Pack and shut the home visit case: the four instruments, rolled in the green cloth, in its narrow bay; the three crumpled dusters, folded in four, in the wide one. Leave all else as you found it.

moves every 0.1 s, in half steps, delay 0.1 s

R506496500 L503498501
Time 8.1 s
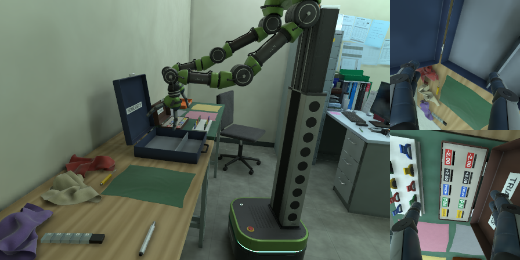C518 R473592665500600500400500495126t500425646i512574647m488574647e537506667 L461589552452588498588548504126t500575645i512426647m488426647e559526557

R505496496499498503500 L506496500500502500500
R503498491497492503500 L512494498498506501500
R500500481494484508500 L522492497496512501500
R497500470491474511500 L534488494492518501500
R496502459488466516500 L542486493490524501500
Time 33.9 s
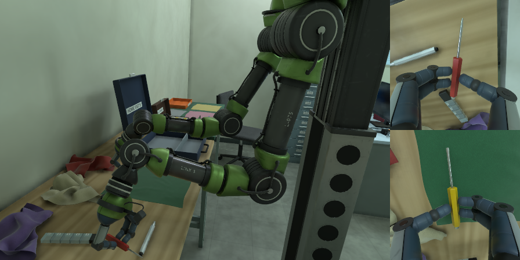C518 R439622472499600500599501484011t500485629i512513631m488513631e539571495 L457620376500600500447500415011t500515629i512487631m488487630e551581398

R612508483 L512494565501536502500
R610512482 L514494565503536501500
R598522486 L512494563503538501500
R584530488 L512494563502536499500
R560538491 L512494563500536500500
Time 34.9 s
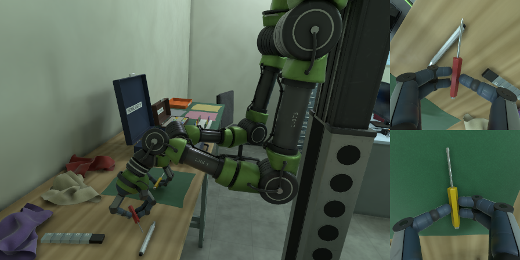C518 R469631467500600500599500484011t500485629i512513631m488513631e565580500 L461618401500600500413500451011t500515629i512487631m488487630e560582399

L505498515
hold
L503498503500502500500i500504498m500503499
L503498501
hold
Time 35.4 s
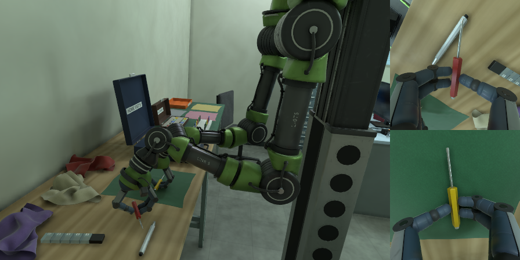C518 R469633468500600500599500484011t500485629i512513631m488513631e565580500 L462618405500600501410500457011t500515629i512487631m488487630e561582399

hold
R502500499
R502502499t500503499i500496498
hold
hold
hold
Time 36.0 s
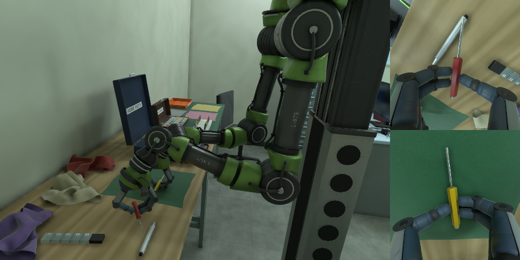C518 R469633467500600500599500484011t500485629i512512630m488513630e565580500 L462617405500600500409500458010t500515629i512487630m488487631e561582399

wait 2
Rt500502499i500499499m500499499
Rt500500499i500499500m500499500
Rt500498500i500502500m500502500
Rt500497500i500503500m500503500
Rt500496500i500504500m500505500
Rt500495500i500506500m500506500
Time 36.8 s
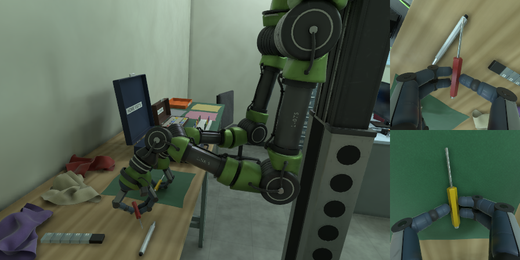C518 R469633467500600500599500484014t500483629i512514631m488514631e565580500 L462617405500600500409500458010t500515629i512487630m488487631e561582399

Rt500497500m500505500
Ri500504500
hold
hold
hold
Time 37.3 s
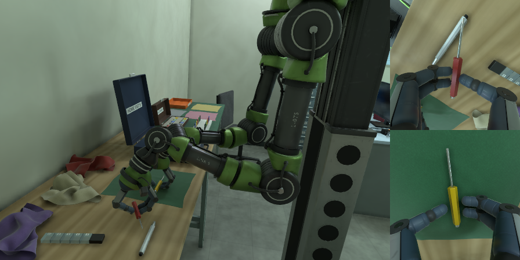C518 R469633467500600500599500484024t500479629i512520631m488520631e565580500 L462617405500600500409500458010t500515629i512487630m488487631e561582399

hold
hold
hold
hold
hold
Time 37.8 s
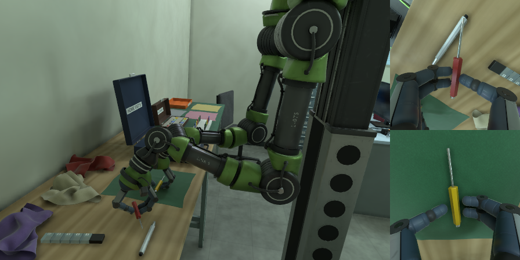C518 R469633467500600500599500484024t500479629i512520631m488520631e565580500 L462617405500600500409500458010t500515629i512487630m488487631e561582399

R503494501 L501498504
R503488501 L502498506500502500500
R503476501 L504498511500506500500
R503466503 L505498517500508500500
R504454507 L506498525500512500500
R506446513500502500500 L507500536500516500500
